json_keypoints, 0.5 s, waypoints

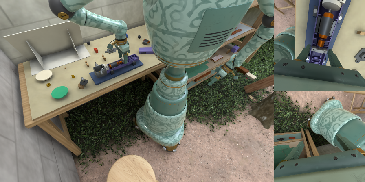R -23 -343 644, 11 44 -89, -53 78 32, 110. L 221 265 840, 1 0 -100, 98 21 1, 59. Base. Camera -512 427 1408, 60 -21 -77, -34 -94 -1
{"right": {"points": [-36.3, -396.7, 750.5, 11.9, -394.1, 622.9, -57.5, -292.5, 664.9]}, "left": {"points": [220.5, 264.6, 960.3, 259.8, 273.2, 840.6, 182.7, 256.4, 840.1]}, "base": [0.0, 0.0, 0.000]}

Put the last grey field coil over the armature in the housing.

{"left": {"points": [220.7, 264.6, 967.8, 258.9, 273.0, 848.1, 183.8, 256.5, 847.6]}}
